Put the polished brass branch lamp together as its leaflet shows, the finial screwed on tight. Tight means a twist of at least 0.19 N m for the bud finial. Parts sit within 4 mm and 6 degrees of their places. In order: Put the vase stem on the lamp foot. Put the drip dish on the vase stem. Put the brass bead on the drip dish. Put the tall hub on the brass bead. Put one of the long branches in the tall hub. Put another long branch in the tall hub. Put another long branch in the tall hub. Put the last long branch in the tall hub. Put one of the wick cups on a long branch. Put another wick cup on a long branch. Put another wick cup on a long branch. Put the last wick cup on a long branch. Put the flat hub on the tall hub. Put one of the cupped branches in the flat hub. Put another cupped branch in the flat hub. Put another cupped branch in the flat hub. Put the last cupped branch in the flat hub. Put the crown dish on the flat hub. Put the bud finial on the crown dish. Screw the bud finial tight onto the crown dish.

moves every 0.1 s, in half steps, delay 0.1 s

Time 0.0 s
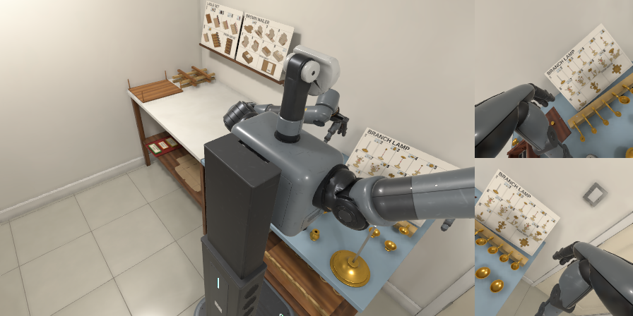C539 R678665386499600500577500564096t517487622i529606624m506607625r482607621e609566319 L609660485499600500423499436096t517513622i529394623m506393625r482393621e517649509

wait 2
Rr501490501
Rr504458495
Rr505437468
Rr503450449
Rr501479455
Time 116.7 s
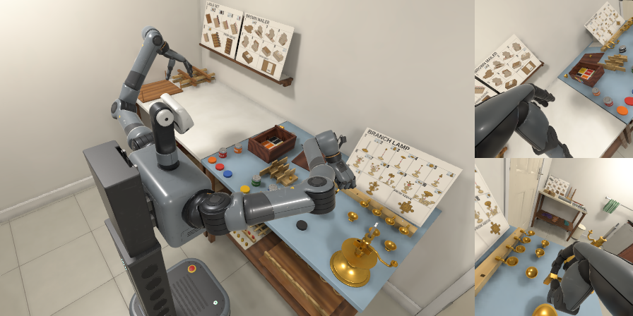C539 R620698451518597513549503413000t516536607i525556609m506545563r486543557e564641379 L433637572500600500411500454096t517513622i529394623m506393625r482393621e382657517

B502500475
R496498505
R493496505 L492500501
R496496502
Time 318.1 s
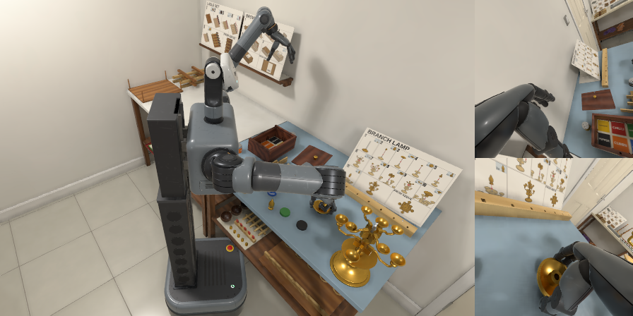C539 R606736452500600500593500464059t517509623i527588624m506581624r487542557e571634388 L559619596500600500401500511096t517513622i529394623m506393625r482393621e484639580

R500452500
R499446494500498500500
R505420474500488500500
R511396450500476500500e463424420
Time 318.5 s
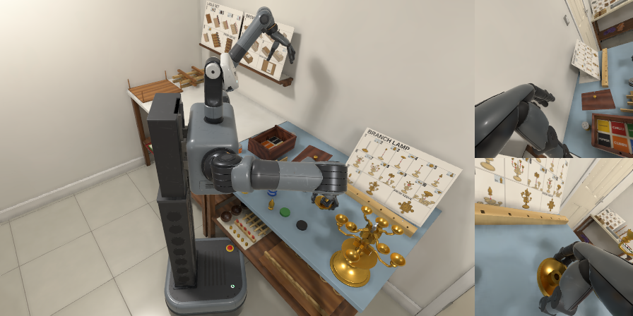C539 R606727452500600501594500465059t517509623i527588624m506581624r487542557e570627386 L559619596500600500401500511096t517513622i529394623m506393625r482393621e484639580

R512382433500470500500e444416403
R514380424500470500500e428428395
R514380424500470500500e416442396
R514378427499468502500e407454404
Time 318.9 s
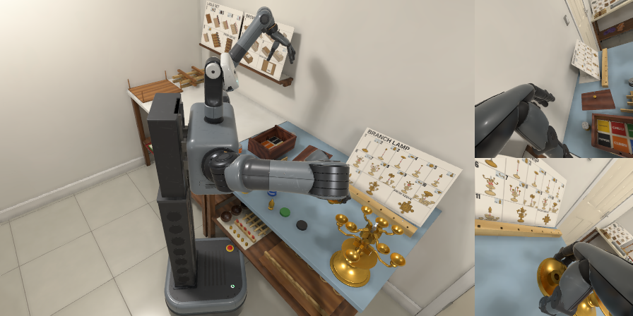C539 R609703439500600500599500484059t517509623i527588624m506581624r487542557e559611366 L559619596500600500401500511096t517513622i529394623m506393625r482393621e484639580

R512376430499468502500e404466415
R509376433500468500500e404480425
R508374435500470500500e412488441
R508376435499470502500e422496451
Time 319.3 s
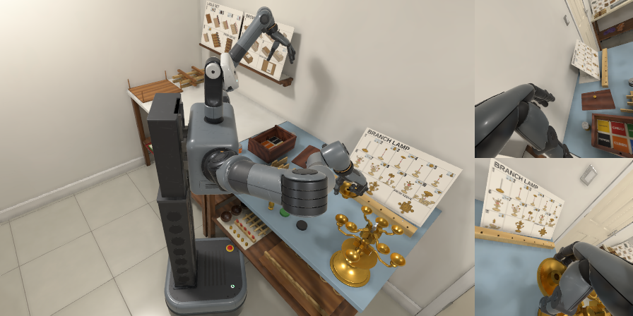C539 R611677424500600500600500508059t517509623i527588624m506581624r487542557e538604347 L559619596500600500401500511096t517513622i529394623m506393625r482393621e484639580

R512378433499470502500e437502463
R516384428500470500500e450504473
R523400416500470500500
R531424402499470502500
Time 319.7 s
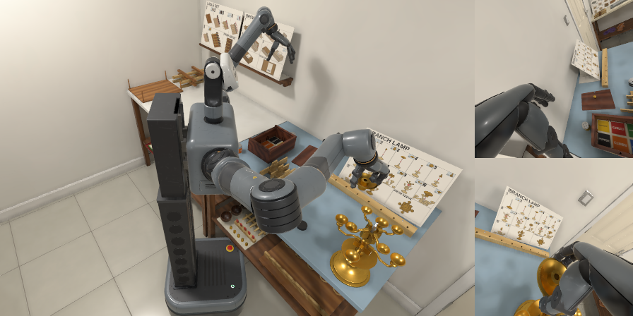C539 R613654411500600500596500527059t517509623i527588624m506581624r487542557e523604339 L559619596500600500401500511096t517513622i529394623m506393625r482393621e484639580

R543472391499470502500
R551520390500470500500
R552558398500472500500
R546572416498474499500
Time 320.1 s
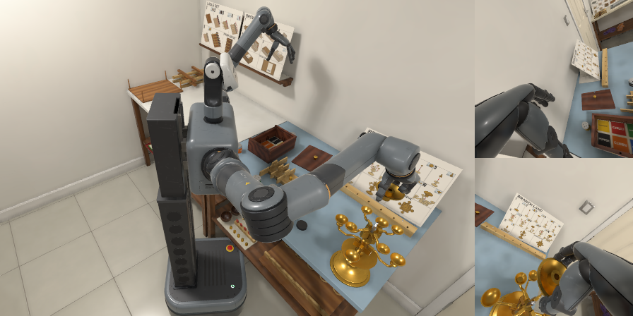C539 R621645387500600501586500551059t517509623i527588624m506581624r487542557e520607336 L559619596500600500401500511096t517513622i529394623m506393625r482393621e484639580

R530572442498480499500e521506506
R517562465498488499500e516504505
R507534485
hold
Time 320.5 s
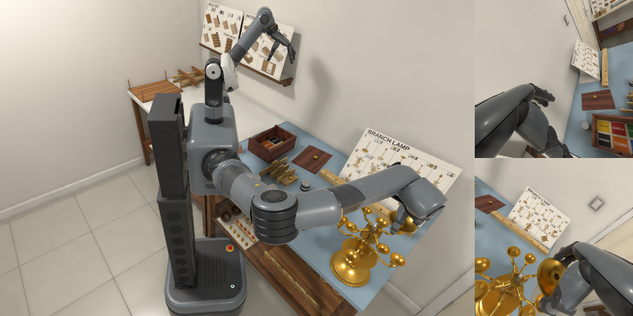C539 R628660373500600501578500563059t517509623i527588624m506581624r487542557e524609337 L560619596500600500401500511096t517513622i529394623m506393625r482393621e484639580

hold
hold
R482500519
R469502536502500501500
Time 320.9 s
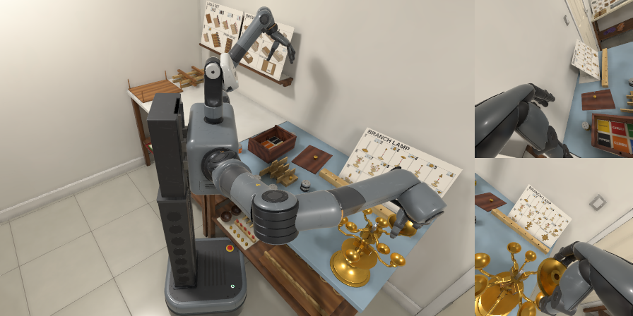C539 R628662372500600500577500563059t517509623i527588624m506581624r487542557e524609337 L559619596500600500401500511096t517513622i529394623m506393625r482393621e484639580

R461502543
R462502542503500500500
R471508531
R484514518
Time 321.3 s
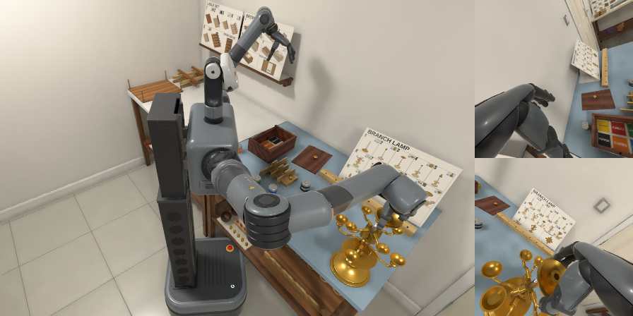C539 R621663381500600501577499563059t517509623i527588624m506581624r487542557e520611334 L559619596500600500401500511096t517513622i529394623m506393625r482393621e484639580

R494520508
R499522502
R498516499
R498508499
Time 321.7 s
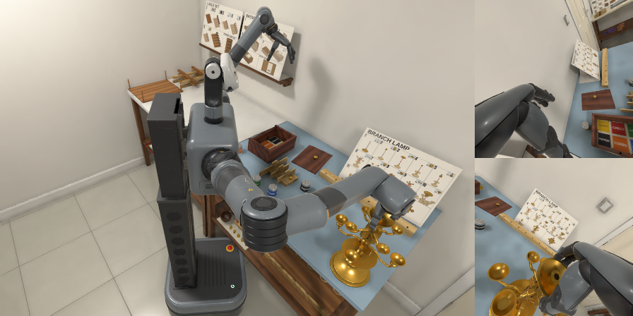C539 R619667383500600502577499563059t517509623i527588624m506581624r487542557e519611334 L559619596500600500401500511096t517513622i529394623m506393625r482393621e484639580

R500504500
R500504500
hold
hold
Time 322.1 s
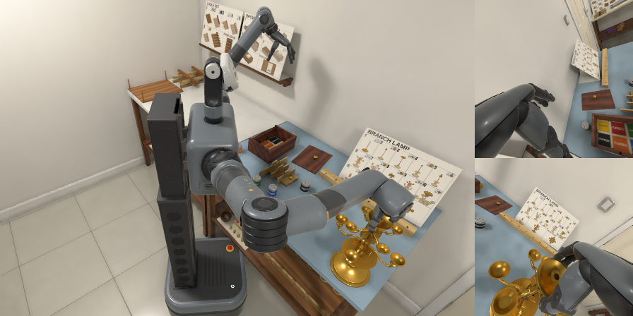C539 R619669383500600502577499563059t517509623i527588624m506581624r487542557e519612334 L559619596500600500401500511096t517513622i529394623m506393625r482393621e484639580

hold
R499522502
R499546502
R499544502
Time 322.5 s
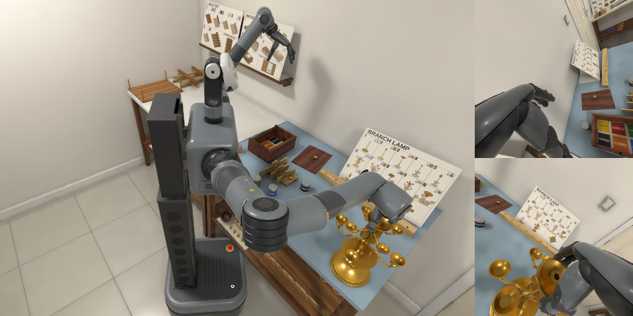C539 R619672383500600502577499563059t517509623i527588624m506581624r487542557e519612334 L559619596500600500401500511096t517513622i529394623m506393625r482393621e484639580

R500522500
R498506499
hold
hold
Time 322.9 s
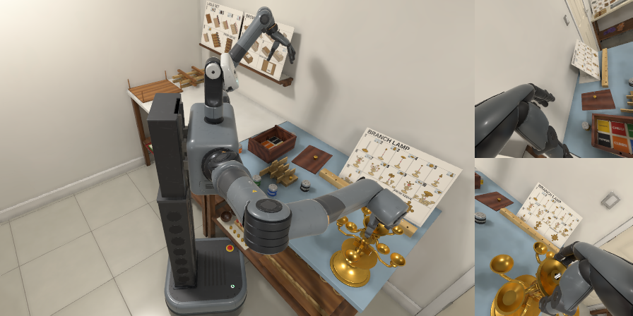C539 R619677383500600502577499563059t517509623i527588624m506581624r487542557e520613334 L559619596500600500401500511096t517513622i529394623m506393625r482393621e484639580

R500498500
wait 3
R500500500
hold
hold
R500502500t503518499i499489500m500495500
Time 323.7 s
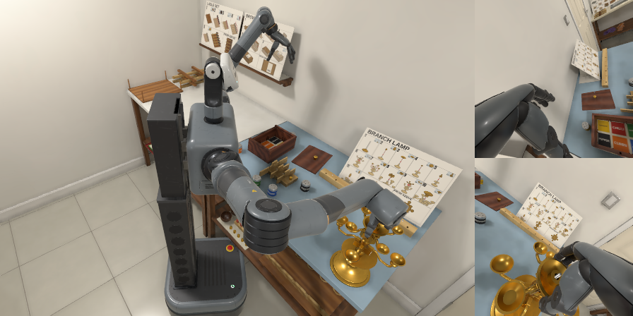C539 R619677383500600502577499563059t517509623i527588624m506581624r487542557e520613334 L559619596500600500401500511096t517513622i529394623m506393625r482393621e484639580

Rt501506500i500496500m500498500
Rt500499500i500501500m500501500
Ri500501500m500501500
Rt500499500i500501500m500502500
Rt500499500i500501500m500502500
Rt500495500i500505500m500507500r500499502
Rt500489500i501511500m500513500r500499505
Rt500487500i501512500m500515500r500498506
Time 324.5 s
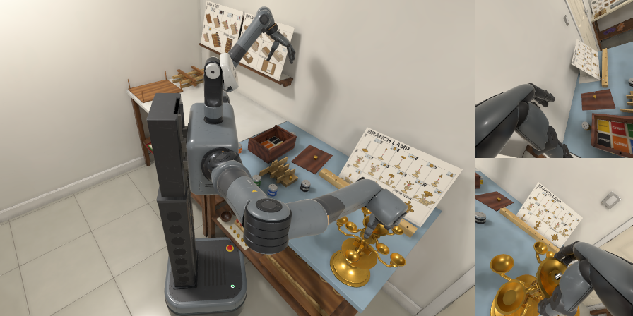C539 R619678383500600502577499563071t517503623i528594624m506587624r487542558e520613334 L559619596500600500401500511096t517513622i529394623m506393625r482393621e484639580

Rt500492500i500505500r500499506
Rt500498500i500499500m500505500r500500505
Ri500497501r500500503
Rr500500502
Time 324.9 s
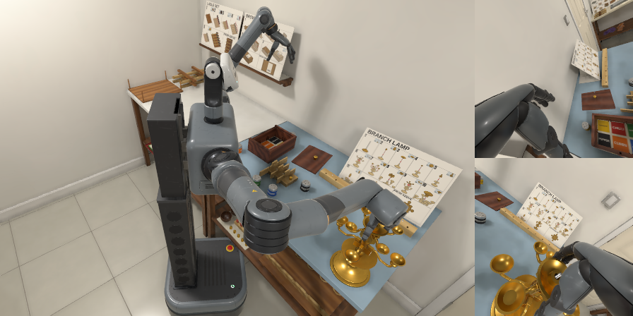C539 R619678383500600502577499563091t517493623i529601624m506600624r487540565e520613334 L559619596500600500401500511096t517513622i529394623m506393625r482393621e484639580

hold
hold
R497480500
R497462500
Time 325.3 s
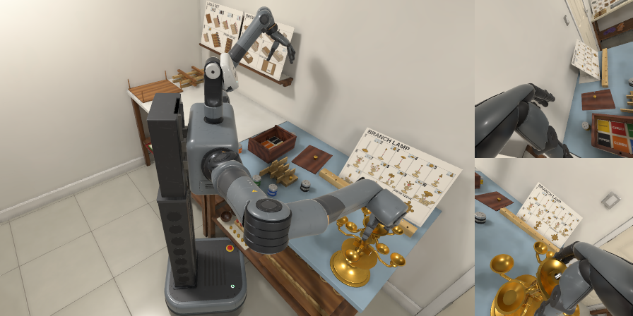C539 R619678383500600502577499563090t517493623i528600625m506600624r487540567e520613334 L559619596500600500401500511096t517513622i529394623m506393625r482393621e484639580

R500454500
R496454505500496500500t500504500i500498499m500496500
R474462533500476500500t500509500i499493499m500491500e495488503
R449472564500456500500t500513500i499489499m500487500
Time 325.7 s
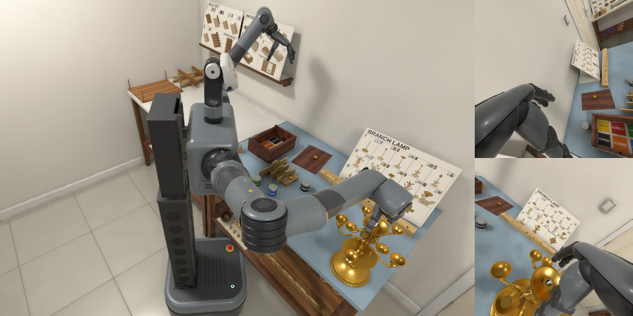C539 R619669383500600502577499564088t517495623i528599625m506599624r487540567e519612334 L559619596500600500401500511096t517513622i529394623m506393625r482393621e484639580

R433486585500444500500t500512500i499487500m500487500
R426502594500440500500t500513500i499486500m500488500
R423514597500438500500t500503500i500497500m500499500
R422522596500436500500t500510500i500495500m500497500r500500498
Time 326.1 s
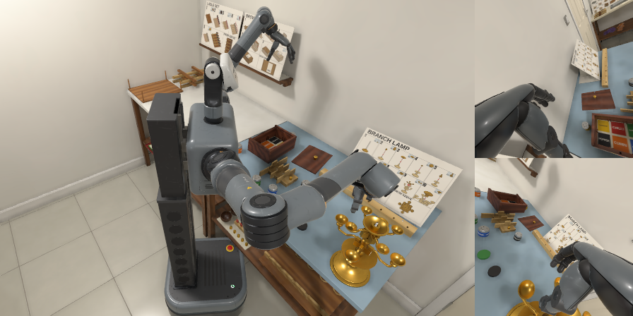C539 R604666403500600501543499590054t517512624i527581624m506582624r487540567e519610335 L559619596500600500401500511096t517513622i529394623m506393625r482393621e484639580

R423532592499436502500t500503500i500496500m500496500r500500501e537482521
R422540589499438502500t500503500r500500501e546482529
R424554583500438500500t500501500i500499500m500499500r500500501e554486535
R425564579502438501500t501510499i500496500m500496500r500500498
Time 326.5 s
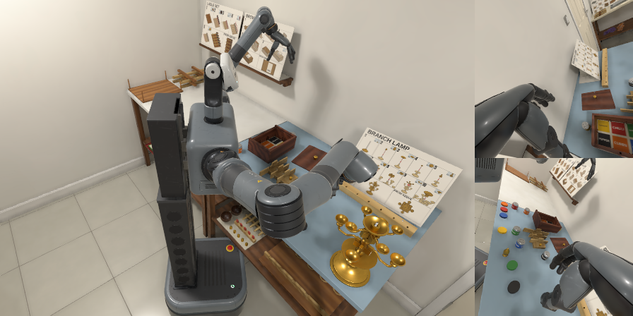C539 R588673422500600500497500600046t517516624i526578624m506579624r487540567e527607339 L559619596500600500401500511096t517513622i529394623m506393625r482393621e484639580

R429572574502438501500t500501500i500499500m500498500r500500499
R431576568500440500500t500504500i500497500m500497500
R431576568500440500500t499495500i500501500m500501500r500500501
R431576568502438501500e580518573
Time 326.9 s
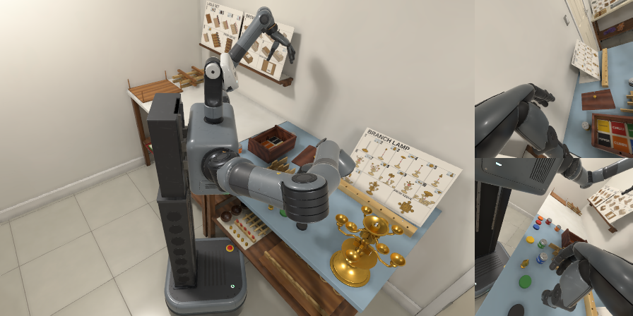C539 R573689438500600499453500588039t517520623i526575624m506576624r487540566e541607348 L559619596500600500401500511096t517513622i529394623m506393625r482393621e484639580

R430576567502438501500e578524582
R432576566501440498500t500499500e573534588
R437576560501444498500e564540591
R446576549501450498500e552542586
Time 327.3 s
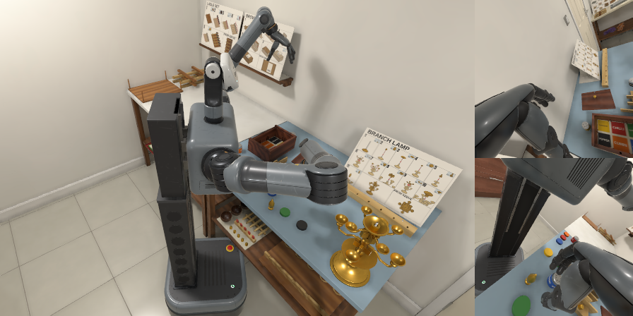C539 R560703451500600500421500562044t517516623i526577624m506577624r487540567e559612365 L559619596500600500401500511096t517513622i529394623m506393625r482393621e484639580

R464570533501464498500e537544570
R480560520500478500500e524538547
R491536508502490501500e511522524
R496512502e503508505
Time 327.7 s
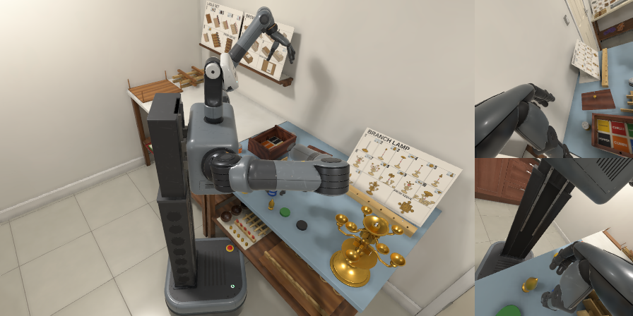C539 R551719460499600499407500536044t517517623i526577624m506577624r487540567e568622381 L559619597500600500401500511096t517513622i529394623m506393625r482393621e484639580

R500500500501500498500
hold
R498500496
R492510481
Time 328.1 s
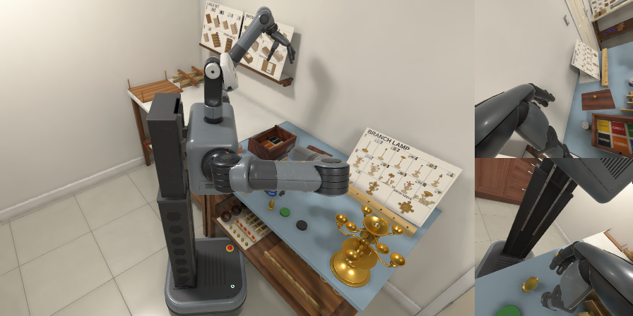C539 R551720460500600500407500536044t517517623i526577624m506577624r487540567e568623382 L559619596500600500401500511096t517513622i529394623m506393625r482393621e484639580

R488522467
R490530474
R496532489
R498532499
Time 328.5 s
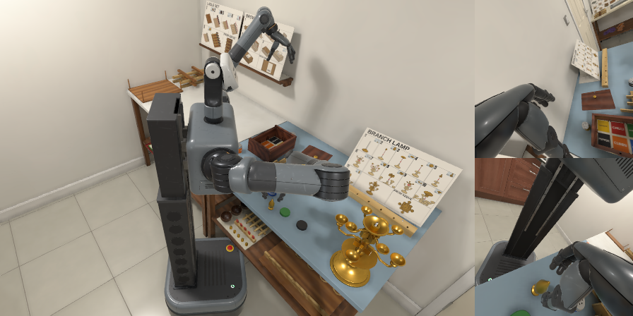C539 R549724455500600500407500536044t517517623i526577624m506577624r487540567e568624379 L559619596500600500401500511096t517513622i529394623m506393625r482393621e484639580

R500532500498500499500e506514515
R500532500e506514515
R501530498e504512511
R500520497
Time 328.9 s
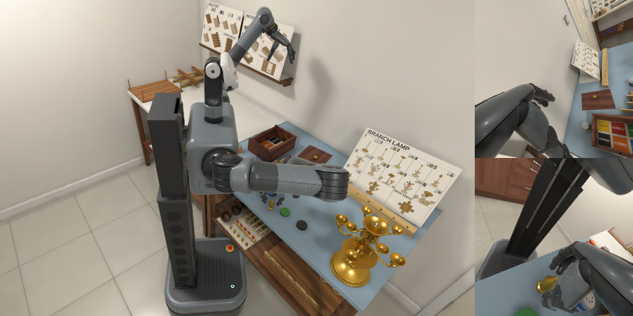C539 R549732455500600500407500536044t517517623i526577624m506577624r487540567e569628381 L559619597500600500401500511096t517513622i529394623m506393625r482393621e484639580

R500506500
hold
Rt500503500i500498500m500498500
Rt500505500i500496500m500496500
Ri500496500m500496500
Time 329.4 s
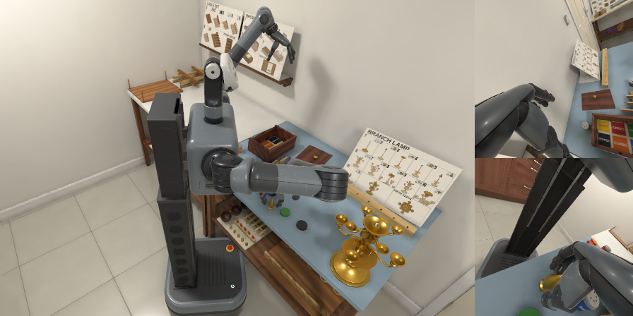C539 R549734455500600500407500536044t517517623i526577624m506577624r487540567e570629382 L559619596500600500401500511096t517513622i529394623m506393625r482393621e484639580

Rt500504500i500496500m500496500
Rt500504500i500496500m500496500
Ri500496500m500496500
Rt500503500i500496500m500496500
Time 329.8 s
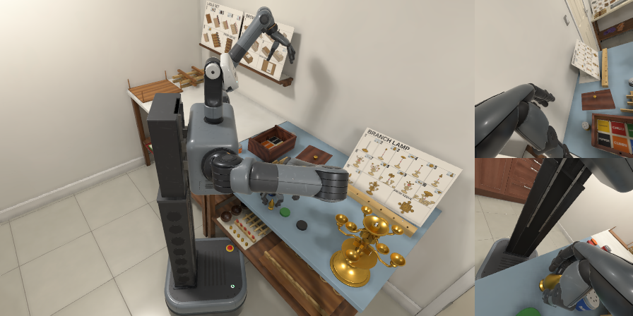C539 R549734455500600500407500536032t517522623i526571624m506572624r487540567e570629382 L559619596500600500401500511096t517513622i529394623m506393625r482393621e484639580

Rt500504500i500496500m500496500
Rt500504500i500496500m500496500
Rt500499500i500496500m500496500
Ri500496500m500496500
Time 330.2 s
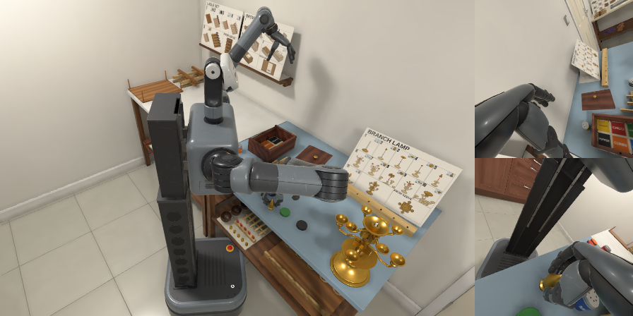C539 R549734455500600500407500536024t517526624i525566624m506566624r487540567e570629382 L559619596500600500401500511096t517513622i529394623m506393625r482393621e484639580

Ri500501500m500496500
Rm500496500
Rm500495500
Rt501505499i500497499m500499499
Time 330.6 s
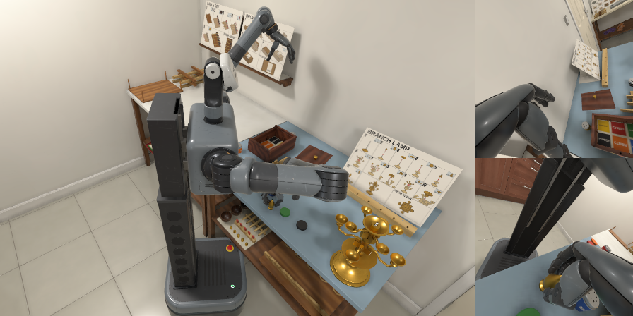C539 R549734455500600500407500536024t517524624i525566624m506562625r487540567e570629382 L559619596500600500401500511096t517513622i529394623m506393625r482393621e484639580

Rt501509498i500495499m500499498r500500497
hold
Rt500507499m500497499r500500497
Rt500508499i500496499m500496499r500500497
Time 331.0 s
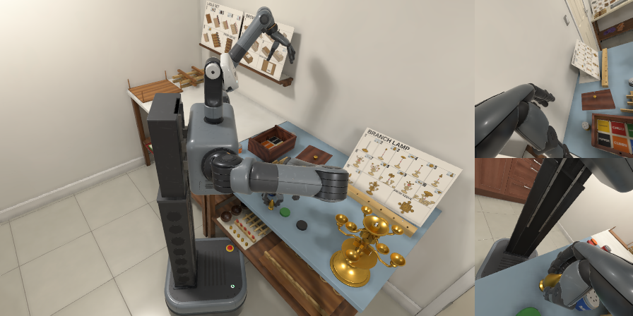C539 R549734455500600500407500536020t517526623i525564624m506562624r487540564e570629382 L559619596500600500401500511096t517513622i529394623m506393625r482393621e484639580

Rt501509498i500495499m500495499r500500497
Rt501510498r500500497
R498496499i500494499r500500497
R498482499t501510498
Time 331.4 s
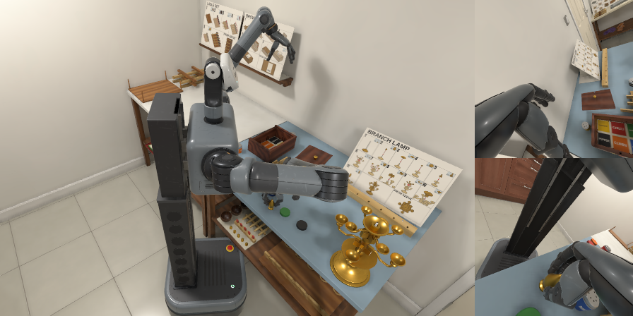C539 R549734455500600500407500536020t517526623i525564624m506561624r487540561e570629382 L559619596500600500401500511096t517513622i529394623m506393625r482393621e484639580

R500466500m500495498r500501498
R500456500
R505448497t501511498r500501498
R533430480500504500500t501513497i499493498m500494498r500501499e481464462
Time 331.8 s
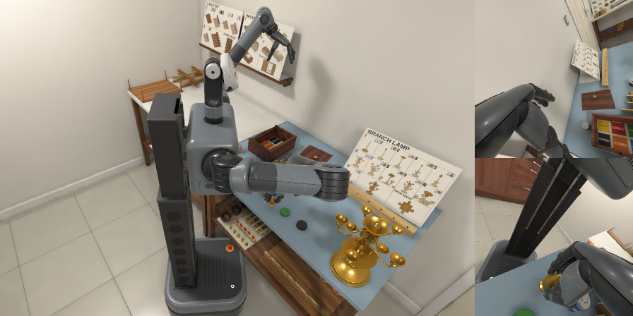C539 R549726455501600500407501536019t517526623i525564625m506561624r487541558e568626380 L559619596500600500401500511096t517513622i529394623m506393625r482393621e484639580

R564414461500508500500t501514496i499492497m500494497r500501499e470456444
R585408447502516501500t501515496m500493497r500501499e462462432
R593412441502524501500e458468434
R595414437499528502500e459472442
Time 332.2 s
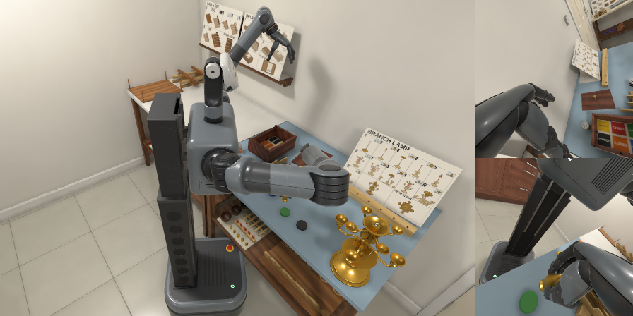C539 R561711448501600500409500542019t516527623i525563624m506561624r486542557e562617368 L559619597500600500401500511096t517513622i529394623m506393625r482393621e484639580

R596414436497528500500e461478452
R595416435499528502500e465482460
R593416431500528500500e469484468
R591416426498528499500e471484475
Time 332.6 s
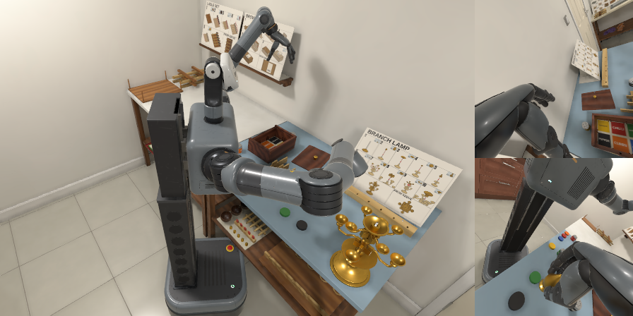C539 R581692434500600500420500560019t516527623i525563624m506561624r486543556e553612357 L559619596500600500401500511096t517513622i529394623m506393625r482393621e484639580

R588418424498528499500e478488483
R585420422499528502500e484492488
R584422419499528502500e491492495
R584426416498528499500e499492502
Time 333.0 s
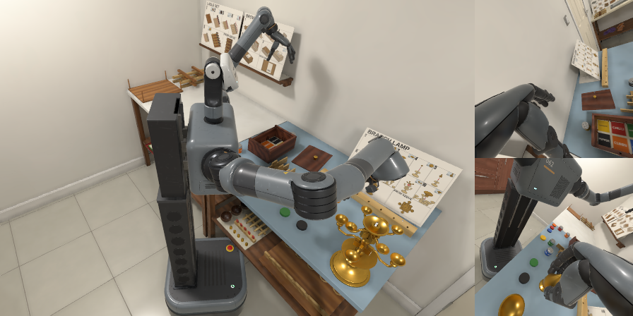C539 R602673414500600500436500577019t516527623i525563624m506561624r486543556e548610353 L559619596500600500401500511096t517513622i529394623m506393625r482393621e484639580

R584430413498528499500e505496509
R580440411498526499500e515500517
R574456416498524499500e523504523
R559486432498518499500t503515496i499492498m500494498e527508524
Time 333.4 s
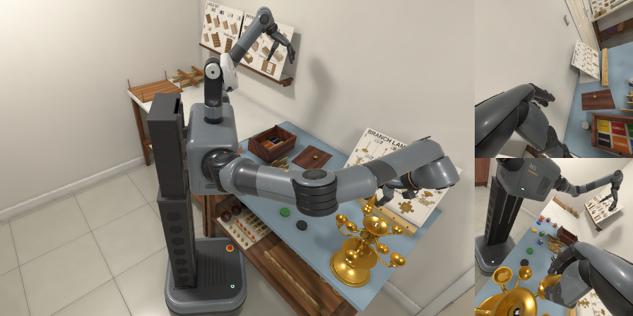C539 R619658395500600500453500588019t516527623i525563624m506561624r486543556e549609354 L559619596500600500401500511096t517513622i529394623m506393625r482393621e484639580

R543512452
R523516475497502500500
hold
hold
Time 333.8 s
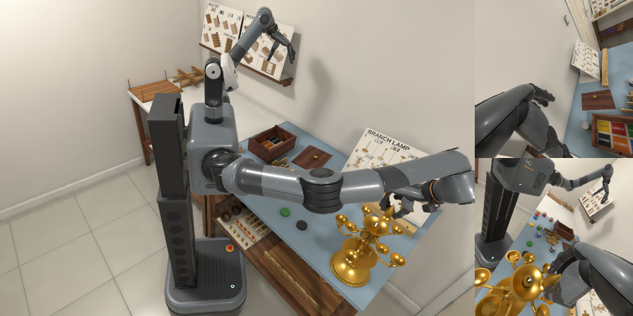C539 R627660386499600500458500591019t517527623i525564624m506561624r486543556e554612358 L560619596500600500401500511096t517513622i529394623m506393625r482393621e484639580

hold
R481500492502500501500
R466502486502502504500
R467506484
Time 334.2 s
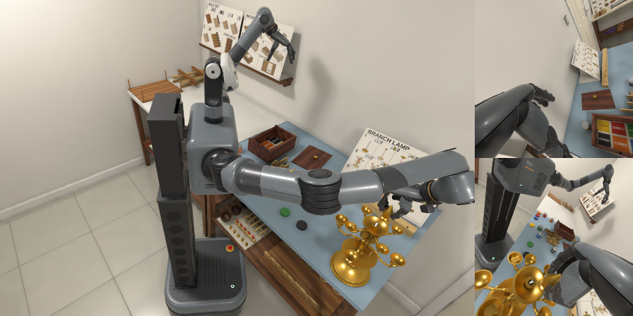C539 R624660386499600500459500591019t517527623i525564625m506561624r486543556e553611357 L559619597500600500401500511096t517513622i529394623m506393625r482393621e484639580

R476508489500500503500
R488510496
R497508500
R500506503
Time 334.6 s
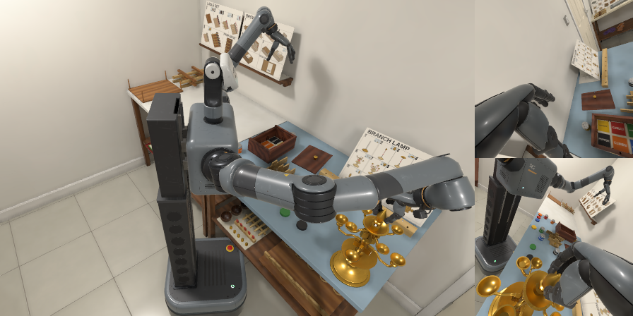C539 R620662383497600500459499591019t517527623i525564625m506561624r486543556e549611352 L559619596500600500401500511096t517513622i529394623m506393625r482393621e484639580

R500504500
hold
hold
hold
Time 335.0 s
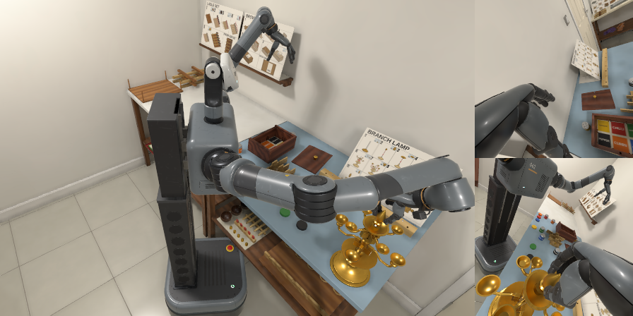C539 R620663384497600500459499591019t517527623i525564625m506561624r486543556e549612352 L559619596500600500401500511096t517513622i529394623m506393625r482393621e484639580

hold
R500502500
R500506500
R500508500
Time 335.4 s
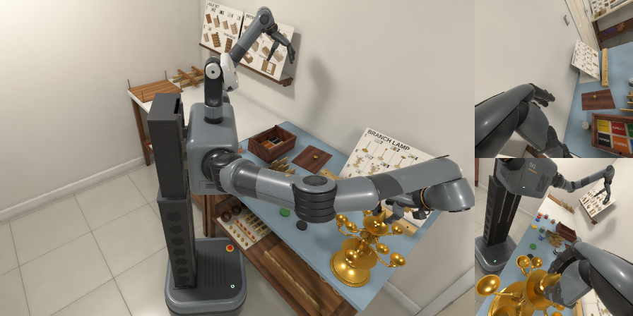C539 R620663384497600500459499591019t517527623i525564625m506561624r486543556e549612352 L559619596500600500401500511096t517513622i529394623m506393625r482393621e484639580

R500508500
R500508500t501514497i499490497m500495498
R498508499
R498506499
